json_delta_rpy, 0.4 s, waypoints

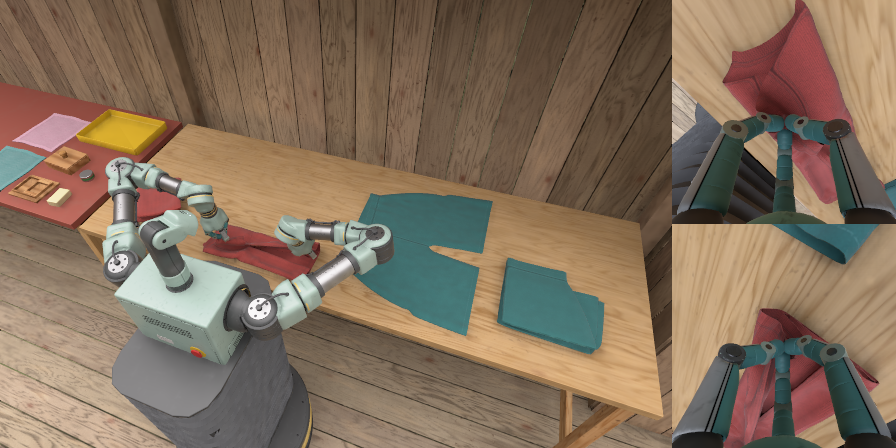R 441 -152 48, 42 -1 -91, -91 0 -42, 0, tips 0 -8 143, 8 3 143, -7 2 143. L 380 157 76, 15 0 -99, 99 0 15, 2, tips 0 10 144, 7 -4 143, -8 -4 143. Base. Camera -402 -613 1226, 62 26 -74, 35 -93 -3

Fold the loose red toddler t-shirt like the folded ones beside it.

{"right": {"position": {"x": 11.3, "y": -0.6, "z": 24.5}, "rotation": {"roll": 0.1, "pitch": 4.7, "yaw": 0.0}, "grip": 0.13, "thumb": {"thumb_x": 0.0, "thumb_y": 18.3, "thumb_z": -12.2}, "index": {"index_x": -25.4, "index_y": -13.4, "index_z": -21.1}, "middle": {"middle_x": 25.4, "middle_y": -12.9, "middle_z": -21.0}}, "left": {"position": {"x": 35.1, "y": -1.0, "z": 44.3}, "rotation": {"roll": -0.2, "pitch": -0.9, "yaw": 0.1}, "grip": 0.13, "thumb": {"thumb_x": 0.0, "thumb_y": -21.0, "thumb_z": -14.0}, "index": {"index_x": -25.8, "index_y": 14.9, "index_z": -21.9}, "middle": {"middle_x": 26.0, "middle_y": 13.7, "middle_z": -21.0}}, "base": {"forward": -0.8, "left": 0.0, "turn_left": 0.0}}
